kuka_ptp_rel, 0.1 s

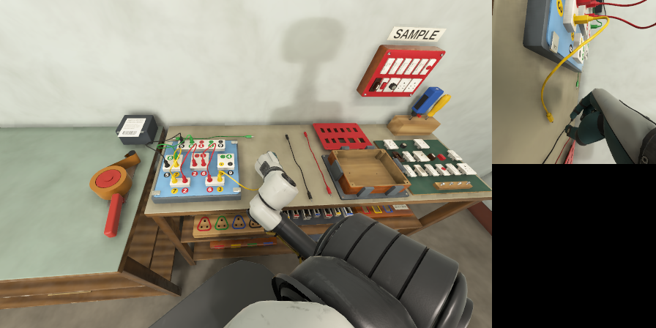R joints -18 22 136 -26 -75 -9, 339 -407 63, 7 -76 -64, 100 9 0, 6, tips 15 32 124, 15 61 125, 6 44 74, -10 41 66, -21 39 60. Torso joints 284. Base. Head -38 46. Camera 93 -53 578, 48 -42 -77, -61 -79 5

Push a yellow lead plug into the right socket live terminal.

PTP_REL {A1 -0.45, A2 -3.23, A3 -1.80, A4 -3.80, A5 3.58, A6 -0.90}
GRIP(6.1)
